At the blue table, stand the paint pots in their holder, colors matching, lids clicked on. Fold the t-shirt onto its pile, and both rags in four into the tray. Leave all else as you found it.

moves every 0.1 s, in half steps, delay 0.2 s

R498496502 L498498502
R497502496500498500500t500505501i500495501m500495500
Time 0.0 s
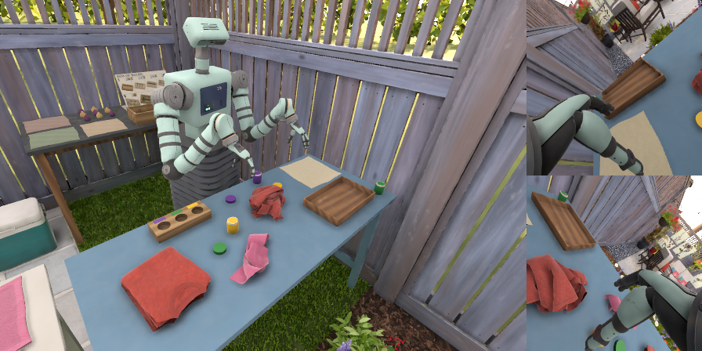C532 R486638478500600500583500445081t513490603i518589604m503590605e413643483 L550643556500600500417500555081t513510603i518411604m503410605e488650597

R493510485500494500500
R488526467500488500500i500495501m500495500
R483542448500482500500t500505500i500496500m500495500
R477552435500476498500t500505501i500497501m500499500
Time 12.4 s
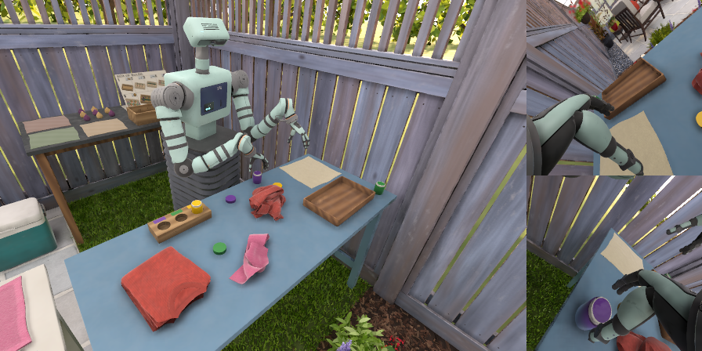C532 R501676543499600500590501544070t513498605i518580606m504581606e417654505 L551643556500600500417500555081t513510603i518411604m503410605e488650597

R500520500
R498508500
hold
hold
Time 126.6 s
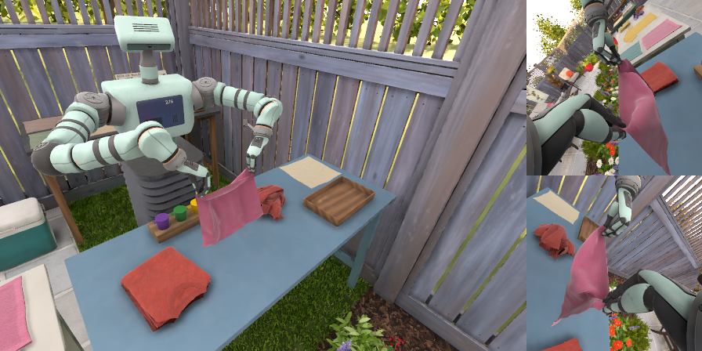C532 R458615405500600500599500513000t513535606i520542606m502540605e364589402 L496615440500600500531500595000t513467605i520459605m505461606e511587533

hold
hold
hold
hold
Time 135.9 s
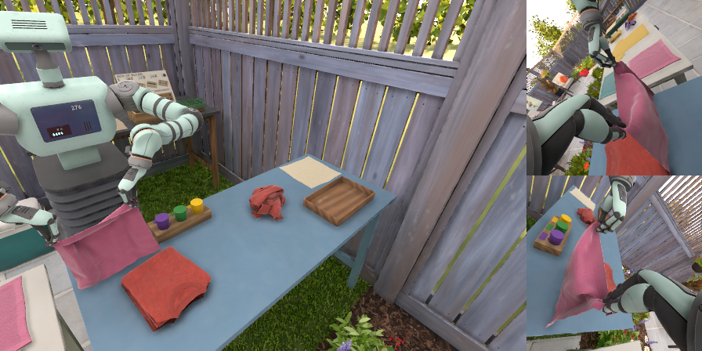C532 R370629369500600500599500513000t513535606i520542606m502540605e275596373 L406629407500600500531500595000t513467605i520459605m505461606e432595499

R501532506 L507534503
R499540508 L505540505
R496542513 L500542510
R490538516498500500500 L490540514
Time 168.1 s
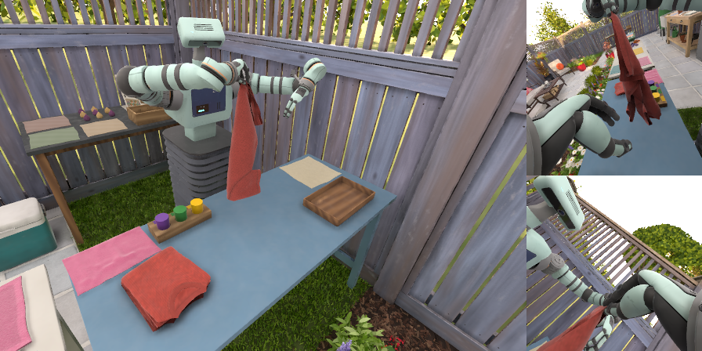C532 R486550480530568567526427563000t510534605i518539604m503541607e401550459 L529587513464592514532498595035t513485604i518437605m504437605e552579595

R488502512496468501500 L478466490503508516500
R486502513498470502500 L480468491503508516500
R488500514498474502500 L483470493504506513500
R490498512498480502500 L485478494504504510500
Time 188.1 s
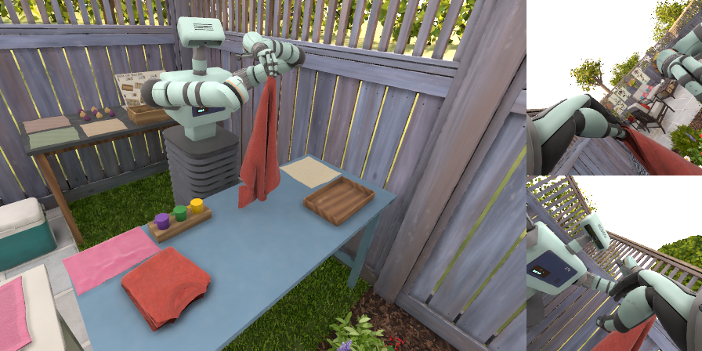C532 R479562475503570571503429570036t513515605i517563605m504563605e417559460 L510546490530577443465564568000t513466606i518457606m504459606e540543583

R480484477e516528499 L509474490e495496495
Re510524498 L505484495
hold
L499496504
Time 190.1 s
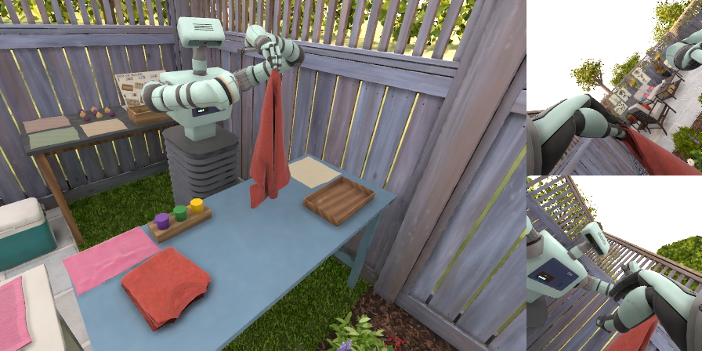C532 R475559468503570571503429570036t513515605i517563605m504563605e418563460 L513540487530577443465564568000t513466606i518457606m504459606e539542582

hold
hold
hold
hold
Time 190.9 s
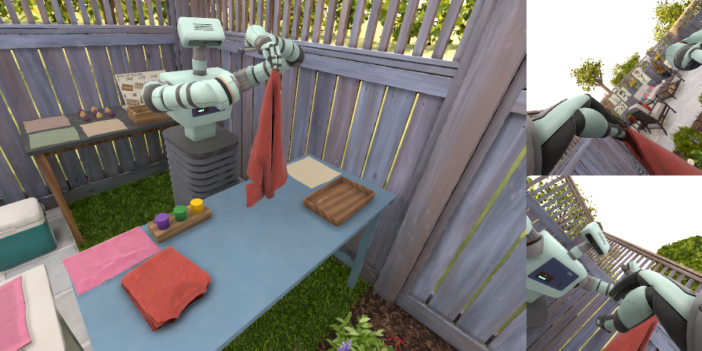C532 R475559468503570571503429570036t513515605i517563605m504563605e418563460 L513540487530577443465564568000t513466606i518457606m504459606e539542582

hold
hold
hold
hold
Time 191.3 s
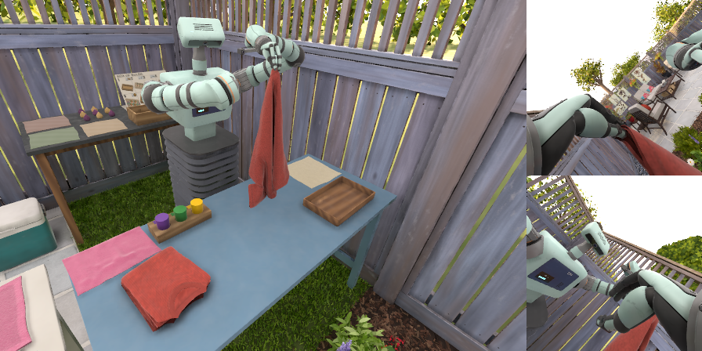C532 R475559468503570571503429570036t513515605i517563605m504563605e418563460 L513540487530577443465564568000t513466606i518457606m504459606e539542582

hold
R497498509500498498500
R496498511505496493500
R494498515510494488500
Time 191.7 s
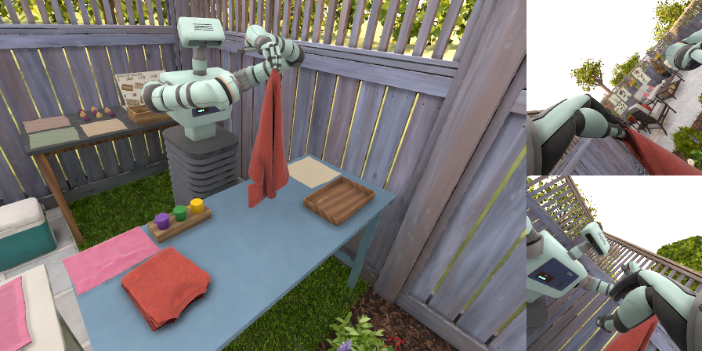C532 R475559468503570571503429570036t513515605i517563605m504563605e418563460 L513540487530577443465564568000t513466606i518457606m504459606e539542582

R493498519517490481500e499512494
R492498524524486474500e499516494
R491494528531484468500e497524494
R487490531540484463500e491530493
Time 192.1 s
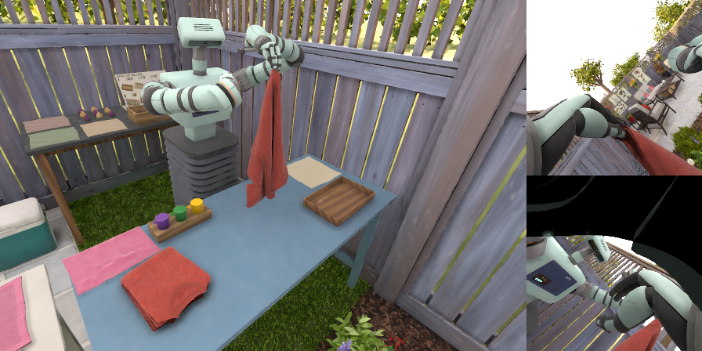C532 R474559470506562578490423563036t513515605i517563605m504563605e417564459 L513541487530577443465564568000t513466606i518457606m504459606e539542582

R485490531548486459500e490538491
R482486527557488456500e492544491
R479478520566492456500e488546492
R477472510574498459500e485548492
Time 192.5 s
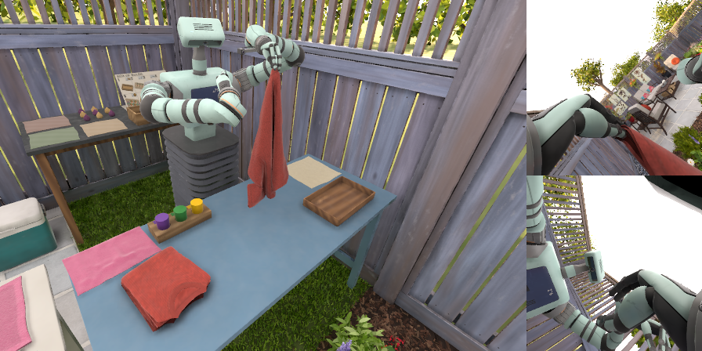C532 R472556476511531594460415533036t513515605i517563605m504563605e415570457 L513540487530577443465564568000t513466606i518457606m504459606e539542582

R478470500585506463500e481550493
R479472485593512472500
R483474468596516482500
R490482453600520493500
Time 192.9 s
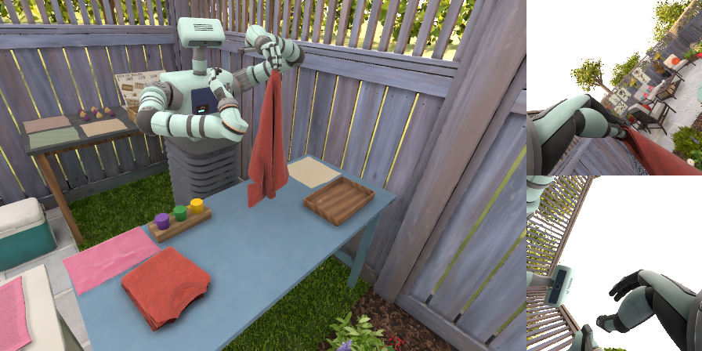C532 R468549477513470594435426485035t513515605i517563605m504564605e411580455 L513540487530577443465564568000t513466606i518457606m504459606e539542582

R498496441603524507500
R509516434601524521500e468556503
R519536430597520534500e468556505
R527558435593516547500e465550506
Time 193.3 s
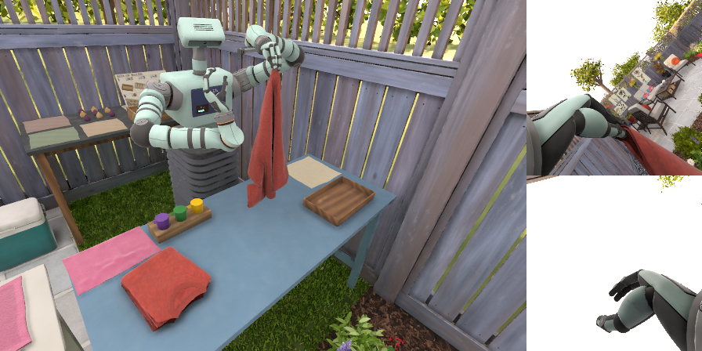C532 R467545464525414545428452450035t513515605i517563605m504564605e404591455 L513540487530577443465564568000t513466606i518457606m504459606e539542582

R534580448587510558500e465546508
R539598465578504564500e463542508
R538612487570496567500e465540510
R534618510562486569500e464536512
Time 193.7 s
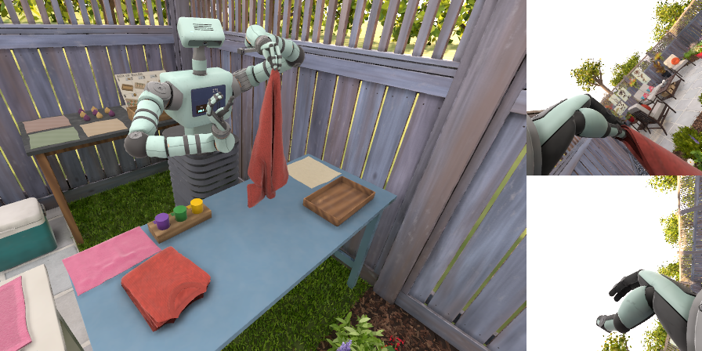C532 R475561449560422481436468430035t513515605i517563605m504564605e396602456 L513540487530577443465564568000t513466606i518457606m504459606e539542582

R528618534554478568500e464532512
R521614551547474563500e467528512
R513604565540470556500e471524511
R504590574533468549500e471518509
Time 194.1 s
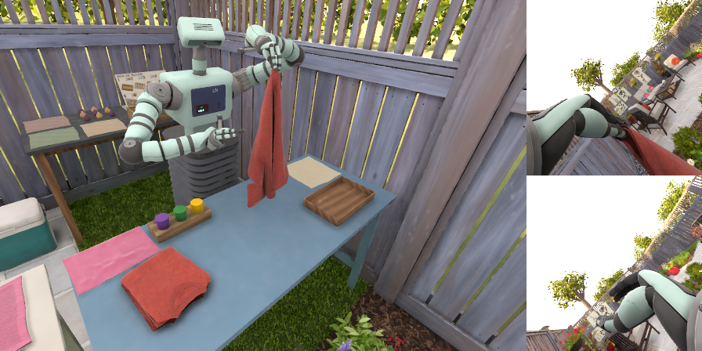C532 R483589452591475466460477411035t513515605i517563605m504564605e388611459 L513540487530577443465564568000t513466606i518457606m504459606e539542582

R499578575528468544500e473516509
R494562572524470534500e477512508
R491546564519472527500e481508507
R489532553514478520500e485506505
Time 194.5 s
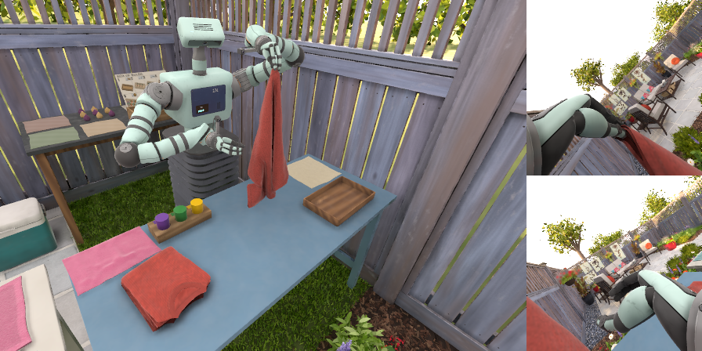C532 R484609468598514487489490401035t513515605i517563605m504564605e382616461 L513540487530577443465564568000t513466606i518457606m504459606e539542582

R490520538511484514500e490504504
R496510523
hold
R499498504500498502500
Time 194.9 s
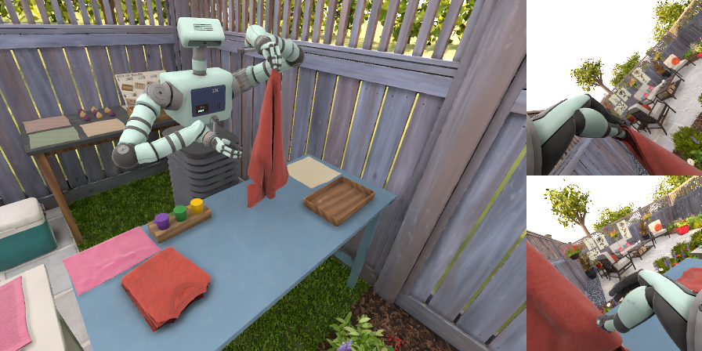C532 R482617478596528504504500400035t513515605i517563605m504564605e379618463 L513540487530577443465564568000t513466606i518457606m504459606e539542582

hold
hold
hold
hold
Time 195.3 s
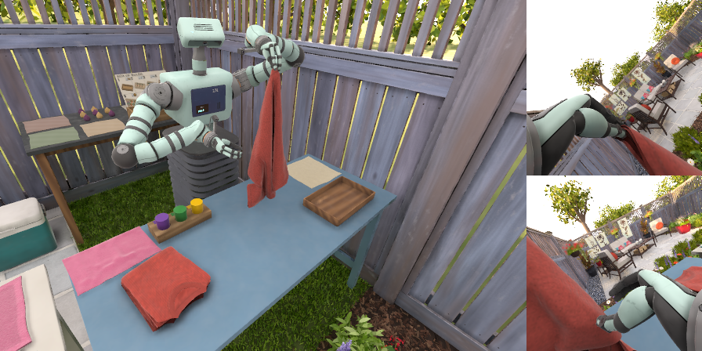C532 R482617479596529505505500400035t513515605i517563605m504564605e378618463 L513540487530577443465564568000t513466606i518457606m504459606e539542582

R502496500
R502496498
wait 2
L501496506500496500500
L503496508500490500500
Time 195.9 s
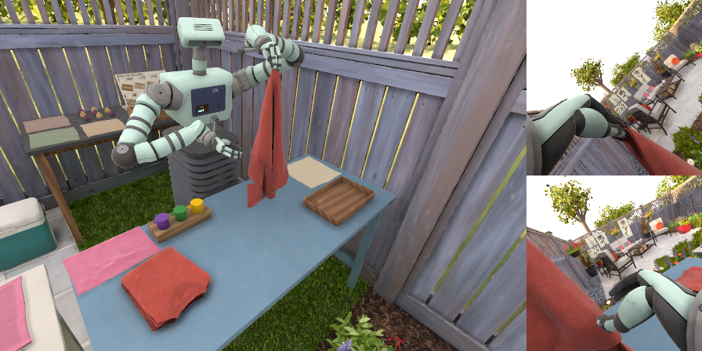C532 R482617478596529505505500400035t513515605i517563605m504564605e378617462 L513540487530577443465564568000t513466606i518457606m504459606e539542582

L508496509500482500500
R500496502 L512498510500476498500
L514498514500472498500
L514496514500470500500
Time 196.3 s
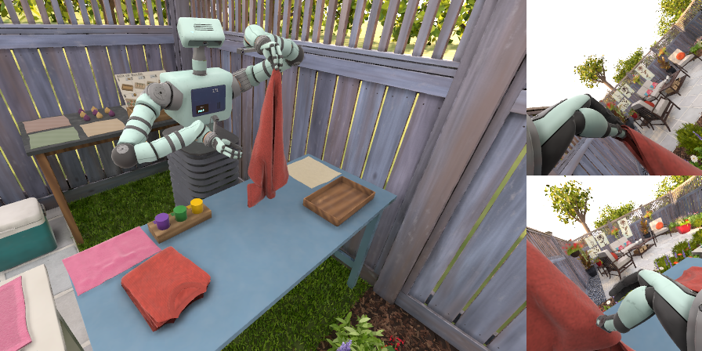C532 R482617479596529505505500400035t513515605i517563605m504564605e378617462 L514540488534577446459564565000t513466606i518457606m504459606e537540582

L514498514500470500500
L514498514500470500500
L516498513500470500500
L516498513500470500500
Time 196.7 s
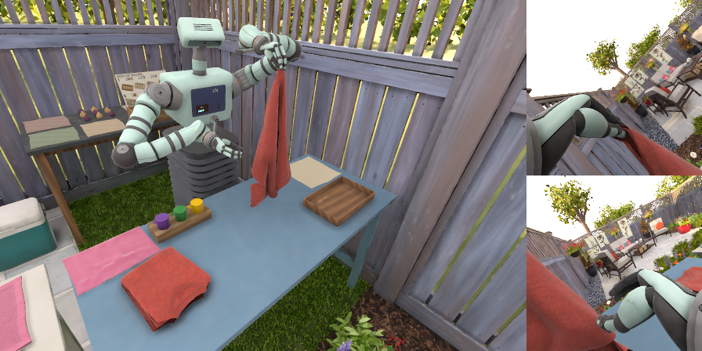C532 R482617478596529505505500400035t513515605i517563605m504564605e379617462 L518541490545577454447564555000t513466606i518456606m504459606e534536579

L514498514500470500500
L514496514500470500500
L516496513500470500500
L516498513500470498500
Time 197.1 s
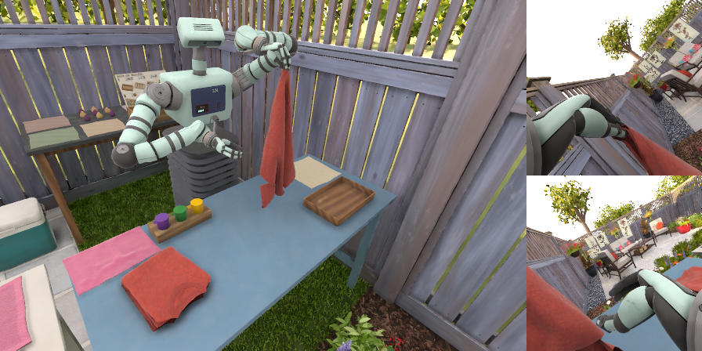C532 R482617478596529505505500400035t513515605i517563605m504564605e379617462 L522541493554577465435564542000t513466606i518456606m504459606e528531577

L516498511500470498500
L516496511500470500500
L516498513500470500500e454466492
L516498513500470500500e446464493
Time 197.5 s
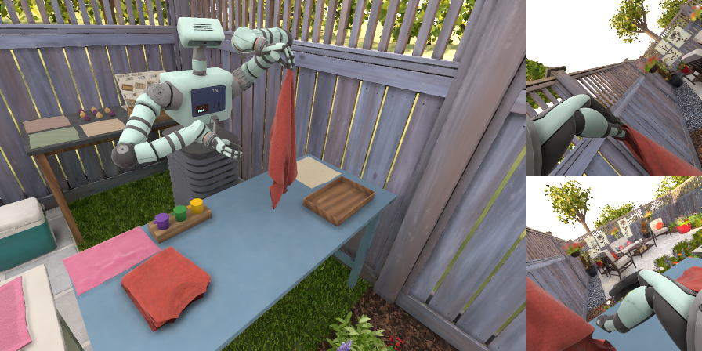C532 R482617478596529505505500400035t513515605i517563605m504564605e379617462 L526541495561576479428565526000t513466606i518456606m504459606e522525575

L517496515500470500500e447470489
L516496513500470500500e449478484
L516496513500470500500e450482480
L516498513500470500500e452488478
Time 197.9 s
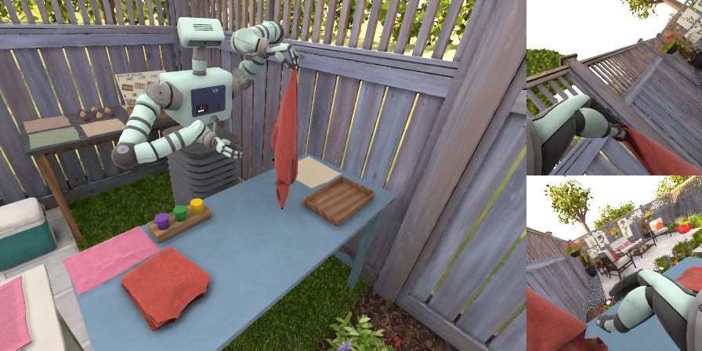C532 R482617478596529505505500400035t513515605i517563605m504564605e379618462 L530541498564577493424564509000t513465606i518456606m504459606e511518573

L518498513500470500500e453494475
L518498513500470500500
L518496513500470498500
L519498515500470498500
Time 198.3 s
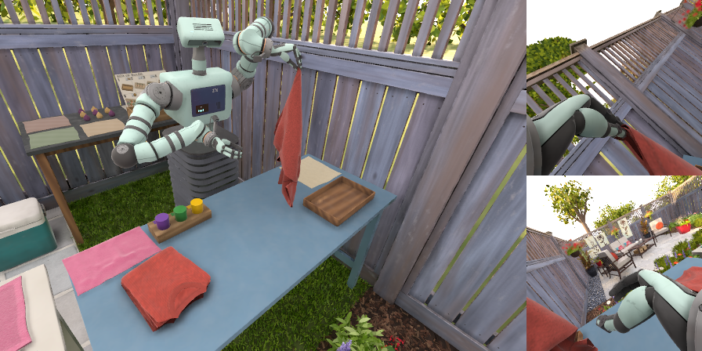C532 R482617478596529505505500400035t513515605i517563605m504564605e378617462 L534542501564577508424564491000t513465606i518456606m504460606e500515569

L519498515500470500500
L519498515500470500500
L518498513498472500500
L518498511500474500500
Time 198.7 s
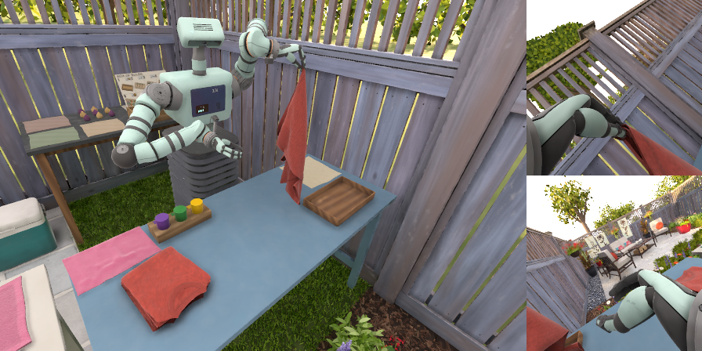C532 R482617478596529505505500400035t513515605i517563605m504564605e379617462 L538542503560576523428565474000t513465606i518456606m504460606e494517563

L512498510500482498500
L506498509500488498500
L503496508
hold
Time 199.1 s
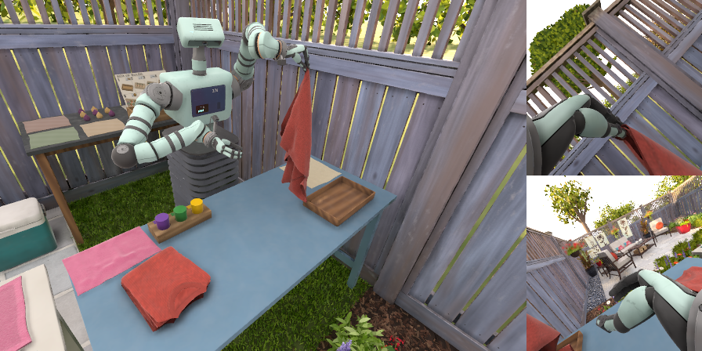C532 R482617478596529505505500400035t513515605i517563605m504564605e379617462 L542542505555576533434564461000t513465606i518456606m504460606e490522556

hold
hold
hold
hold
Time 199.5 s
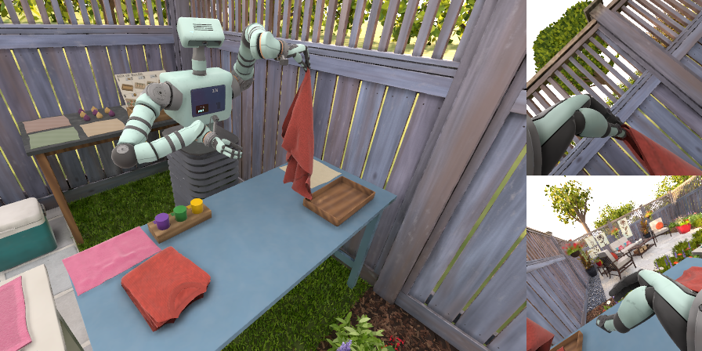C532 R482617478596529505505500400035t513515605i517563605m504564605e379617462 L542541506555576535436565459000t513465606i518457606m504460606e490523555

L501500506
hold
hold
L501496504
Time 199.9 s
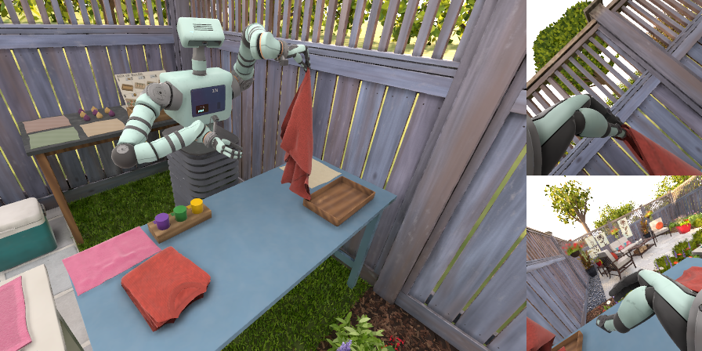C532 R482617478596529505505500400035t513515605i517563605m504564605e379617462 L542542506555576535436565459000t513465606i518457606m504460606e490522555

hold
hold
hold
hold
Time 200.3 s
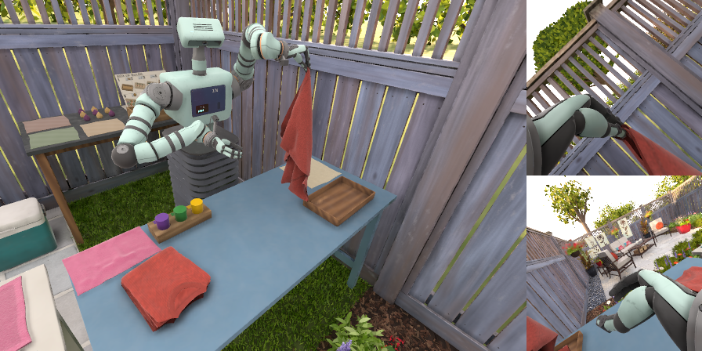C532 R482617478596529505505500400035t513515605i517563605m504564605e379617462 L542542506555576535436565459000t513465606i518457606m504460606e490523555

hold
hold
hold
hold
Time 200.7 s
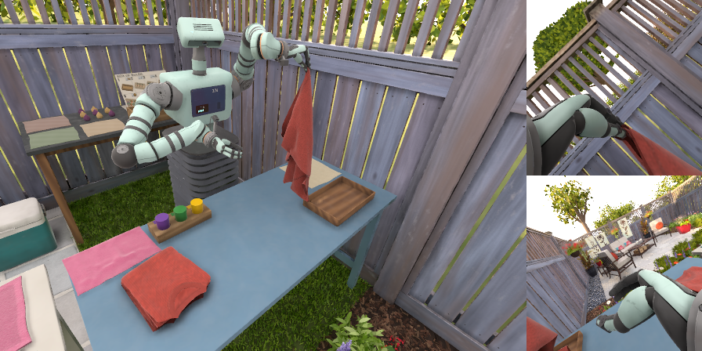C532 R482617478596529505505500400035t513515605i517563605m504564605e379617462 L542542506555576535436565459000t513465606i518457606m504460606e490523555

hold
hold
hold
hold
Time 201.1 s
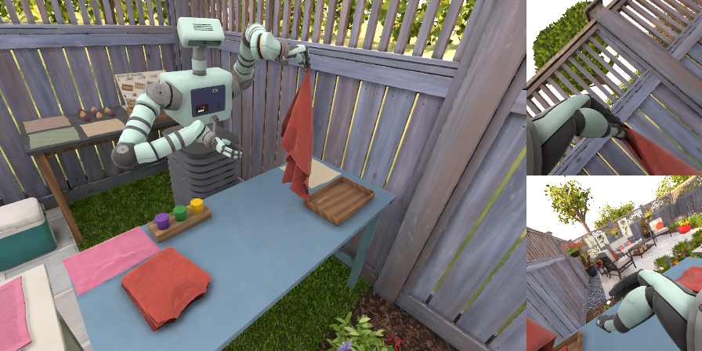C532 R482617478596529505505500400035t513515605i517563605m504564605e379617462 L542542506555576535436565459000t513465606i518457606m504460606e490523555

hold
hold
hold
hold
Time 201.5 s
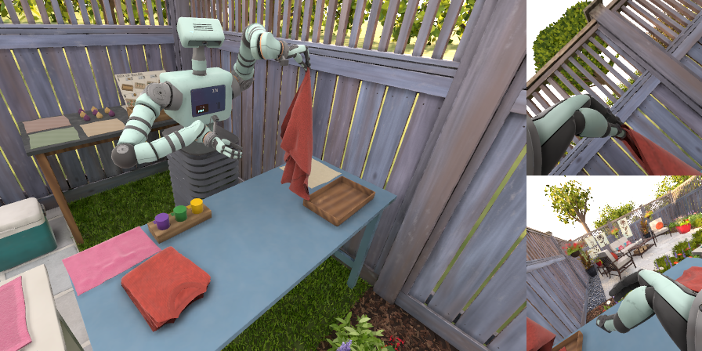C532 R482617478596529505505500400035t513515605i517563605m504564605e379617462 L542542506555576535436565459000t513465606i518457606m504460606e490523555

hold
hold
hold
hold
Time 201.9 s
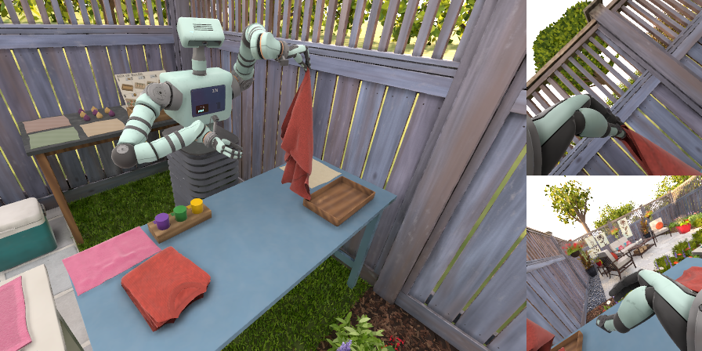C532 R482617478596529505505500400035t513515605i517563605m504564605e379617462 L542542506555576535436565459000t513465606i518457606m504460606e490523555

hold
hold
hold
hold
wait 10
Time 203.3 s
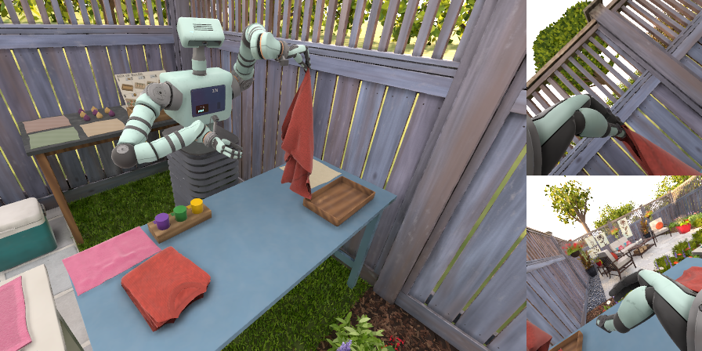C532 R482617478596529505505500400035t513515605i517563605m504564605e379617462 L542542506555576535436565459000t513465606i518456606m504460606e490523555

hold
hold
hold
hold
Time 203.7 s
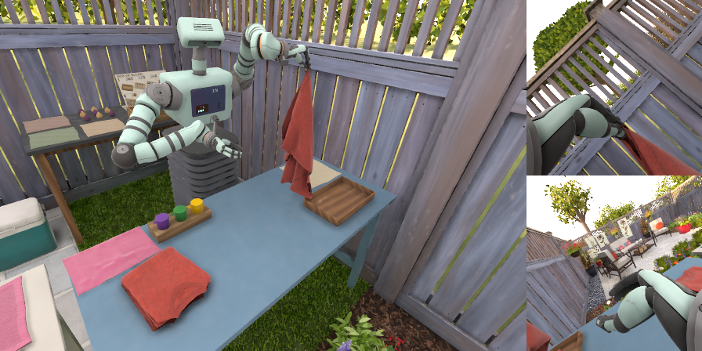C532 R482617478596529505505500400035t513515605i517563605m504564605e379617462 L542542506555576535436565459000t513465606i518456606m504460606e490523555

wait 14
R505494503500496498500t500502500m500498500
R511492504500490498500t500506500i500494500m500495500
R521490503500480500500i500490500m500495500
R531484503500470500500t500505500i500495500m500495500
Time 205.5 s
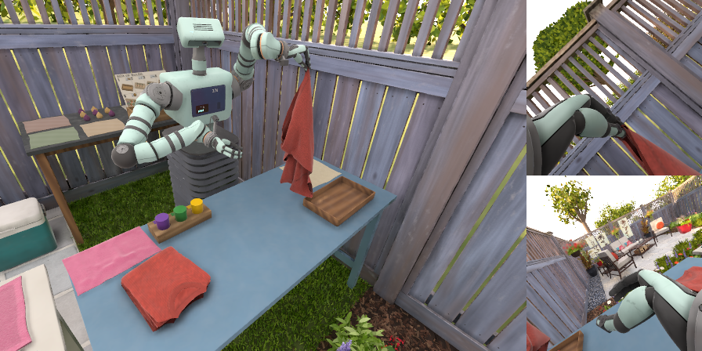C532 R483617478596528506506500400035t513515605i517563605m504563605e378617462 L542542506555576535436565459000t513465606i518457606m504460606e490523555

R537482502500466500500t500505500i500496500m500495500
R539480504500464498500t500505500i500498500m500495500e505428471
R539480504500464498500t500502500i500498500m500499500e519372458
R537480502500464500500t501510497i500493498m500496498e527360465
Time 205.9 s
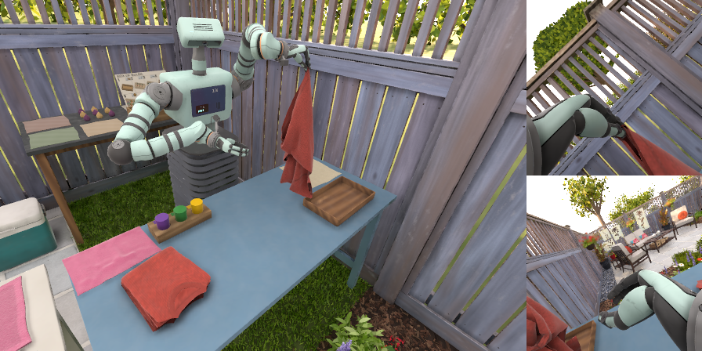C532 R489615479593528524525500403022t513521605i517556605m504557605e377612460 L542542506555576535436565459000t513465606i518457606m504460606e490523555

R536480498500466500500t500503499i500499499m500498499e529388481
R536480500500466500500t500508498i500496499m500496499e529426491
R537480502500464500500t500510497i500495499m500496499e528456495
R537480502500464500500e532478499
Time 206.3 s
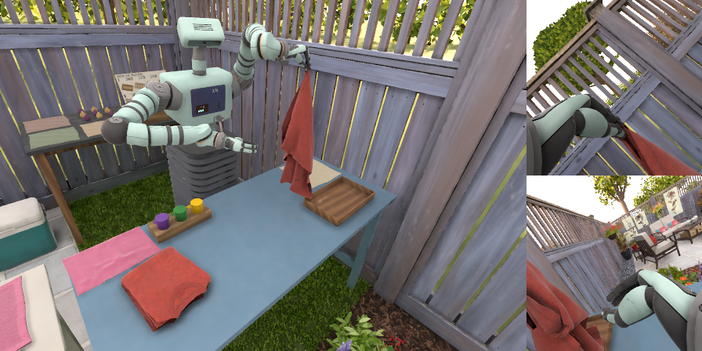C532 R497611480584527548550500413010t514529603i517551604m504553604e383587453 L542542506555576535436565459000t513465606i518457606m504460606e490522555

R539482502500464500500t499494502i500504501m500502501e532494499
R539480504500464500500t499490503i500506502
R539482506500466500500
R539482506500466498500
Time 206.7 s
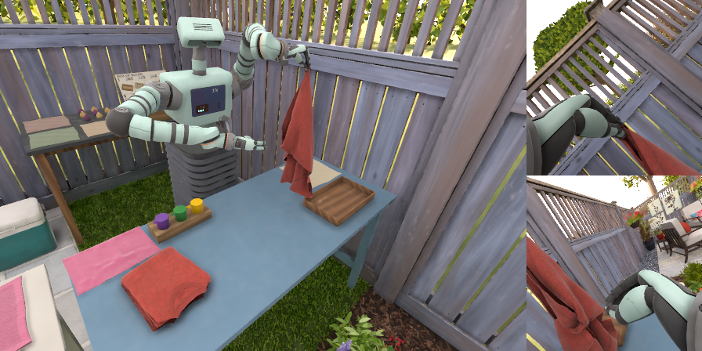C532 R505607480568526569571500430001t513536602i517547604m504550604e389581453 L542542506555576535436565459000t513465606i518457606m504460606e490522555

R538484510500464498500e552544507
R533488513500468500500e555548511
R527494518500478500500e547536512
R525496526500488498500e537524512
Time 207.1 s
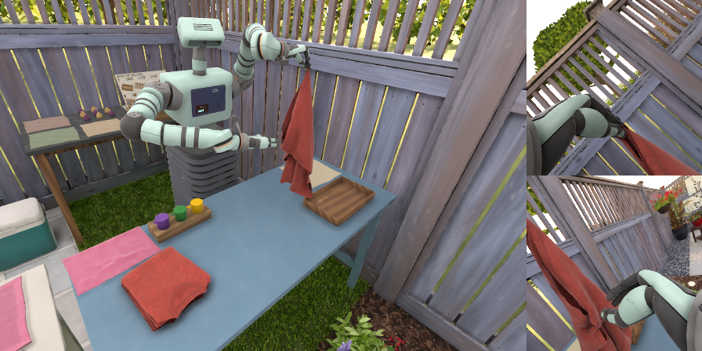C532 R513604481547525584587500451014t512526604i517553605m504553605e400586453 L542542506555576535436565459000t513465606i518457606m504460606e490522556

R519500531e526520510
R514504534e519520507
R512504533e513518506
R511504531e515516508
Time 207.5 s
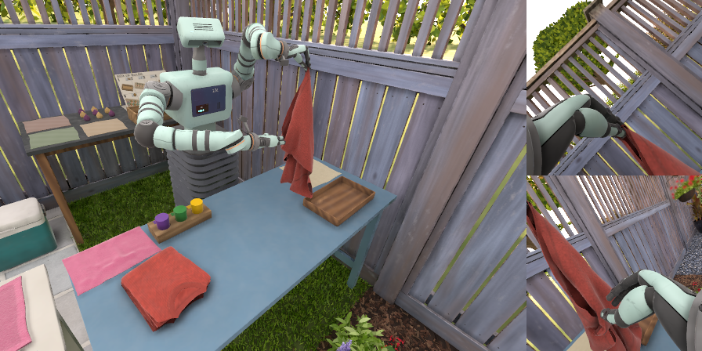C532 R519604485537525589592499461014t512526604i517553605m504553605e407592456 L542542506555576535436565459000t513465606i518457606m504460606e490522556

R510502525e515514508
R505502517e509512505
R502500510e505508503
Re502504502
